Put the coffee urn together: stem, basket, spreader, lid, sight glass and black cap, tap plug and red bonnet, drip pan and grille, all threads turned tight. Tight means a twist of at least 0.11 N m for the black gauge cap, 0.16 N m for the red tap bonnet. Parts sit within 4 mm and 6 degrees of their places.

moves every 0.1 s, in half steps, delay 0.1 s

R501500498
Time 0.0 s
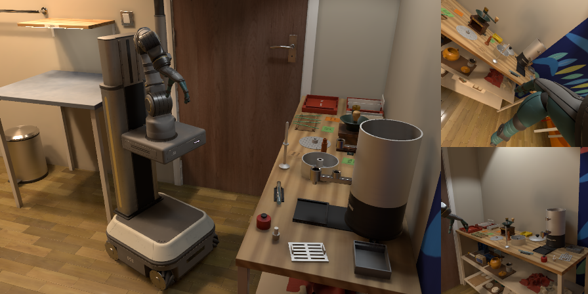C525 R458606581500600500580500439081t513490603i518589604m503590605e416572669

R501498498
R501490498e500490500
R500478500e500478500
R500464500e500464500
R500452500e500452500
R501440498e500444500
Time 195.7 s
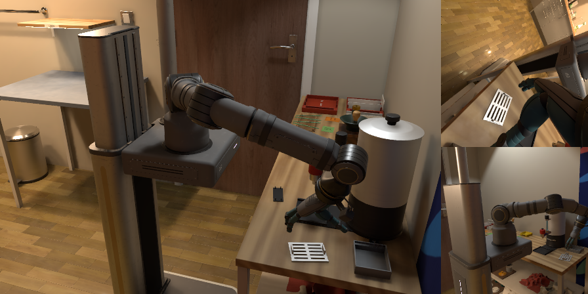C525 R555641432536592515415526546081t513475595i518603596m504604597e492569445

R525530533514550492500
R527528530514550492500
R528526528514550492500
R532524527514550492500
R537522521512550492500
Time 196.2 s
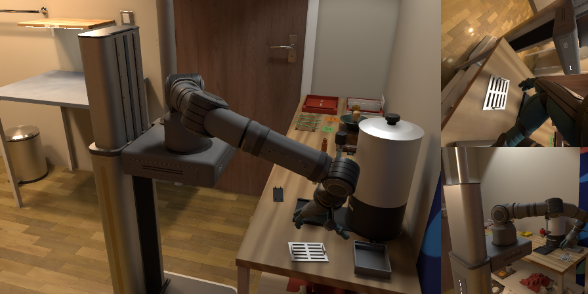C525 R560647437545589509437524573081t513475595i518603596m504604597e489573444

R542520518514550492500
R547518512514550492500
R552514509514550492500
R557510503514550492500
R562506498514550492500
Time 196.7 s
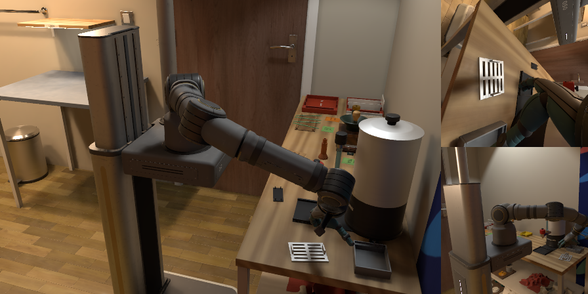C525 R568650439550586502462520590081t513475595i518603596m504604597e488577443

R564504491514550492500
R567504486516550491500e512538505
R566504484516548491500e514542507
R565504480516548491500e513540509
R559506480516548491500
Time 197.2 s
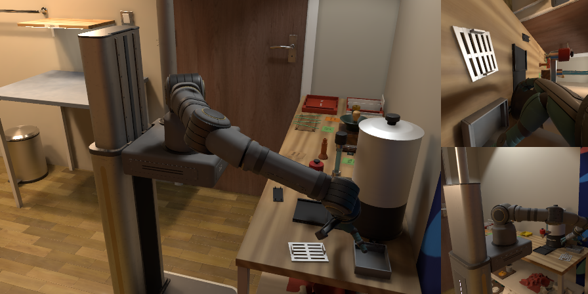C525 R582651437554584493497510599081t513475595i518603596m504604597e492584445

R553510482516546491500
R541512485514542492500
R532512487511534493500
R518514491507522494500
R509518495503512497500
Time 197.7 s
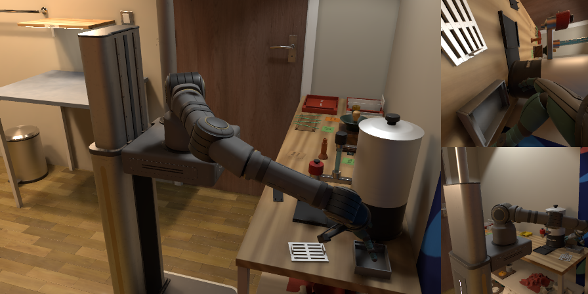C525 R590653434555582486523501597081t513475595i518603596m504604597e493589446

R504516499
R502514499
hold
hold
R500502500
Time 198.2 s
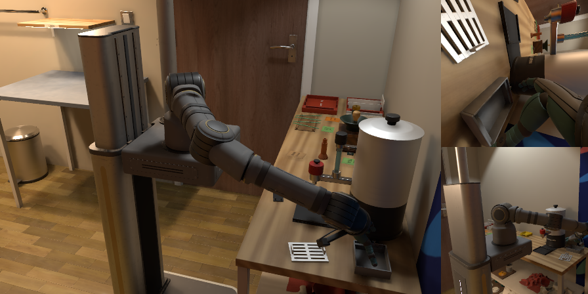C525 R590655434555582486525500597081t513475595i518603596m504604597e493590446

hold
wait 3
R500514500
R499528498t500502501i500498501m500498501
R499538498t500503502i500497502
R499538498t500502501i500499501
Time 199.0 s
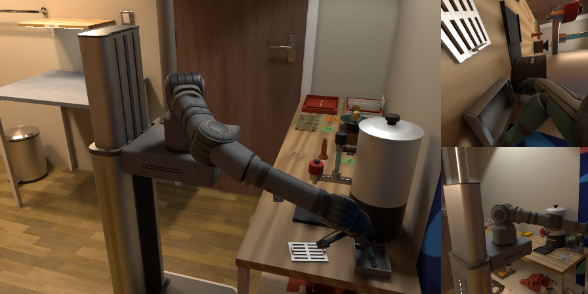C525 R590657433555582486525500597081t513475595i518603596m504604597e494591446

R499528498t500503501i500498501m500498500
Rt501500500i501500500m500499500
Rt500499500i501500500
Rt500501501i500498502m500499502
Rt500505503i500495503m500496503
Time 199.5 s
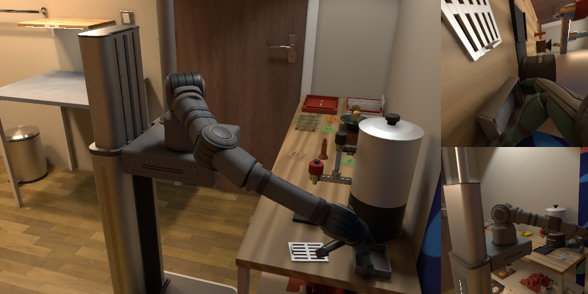C525 R590662433555582486525500597081t513478597i518601597m504601598e495594448

Ri500494503m500496503
Ri500494503m500495503
Rt500498499i500501500m500495503
Rm500495503
Rm500495503
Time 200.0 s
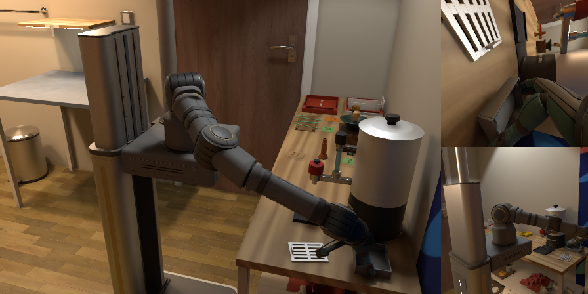C525 R590662433555582486525500597081t512480598i518598600m504595603e495594448

Rm500495502
Rt500501500i500497501m500499500
Rt500506503i500494503m500499500
Rt500511504i500491503m500497500
Rt500513505i500491503m500495501
